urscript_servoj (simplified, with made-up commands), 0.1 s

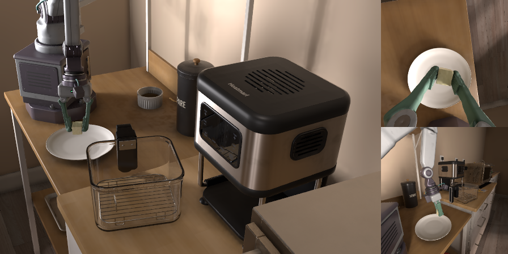R joints 49 44 147 11 -25 -169, 186 -244 843, 9 -23 -97, -94 -33 -1, 25. Camera 782 -1328 1548, -21 84 -50, 96 26 4
servoj([0.8617, 0.7701, 2.5622, 0.1947, -0.4352, -2.9551])
rq_move(190)

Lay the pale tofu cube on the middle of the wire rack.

servoj([0.8432, 0.6163, 2.5579, 0.3045, -0.3438, -2.9520])
rq_move(191)
